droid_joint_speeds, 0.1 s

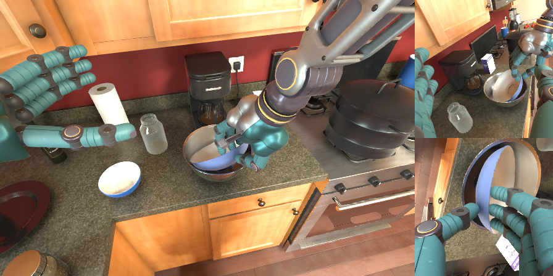R joints -50 39 -32 124 17 4 -16, 642 61 186, 40 17 -90, 83 35 44, 15, tips 0 -24 231, 37 24 233, 0 19 232, -37 26 234. L joints 43 27 -3 99 65 90 -65, 645 383 436, 46 -88 -7, -86 -43 -26, 202, tips 0 120 232, 37 -117 234, 0 -117 234, -37 -117 234. Torso joints 224. Camera 227 211 644, 73 -11 -67, -19 -98 -5

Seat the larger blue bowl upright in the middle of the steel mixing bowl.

[0.00, -0.01, 0.00, 0.03, 0.00, -0.02, 0.00, 0.73, 0.000, -0.014, 0.006, 0.000, 0.019, 0.002, 0.000, 0.037, 0.006, 0.000, 0.029, 0.002, 0.00, 0.01, 0.00, -0.01, 0.00, 0.00, 0.00, 0.00, 0.000, 0.000, 0.000, 0.000, 0.000, 0.000, 0.000, 0.000, 0.000, 0.000, 0.000, 0.000, 0.000]
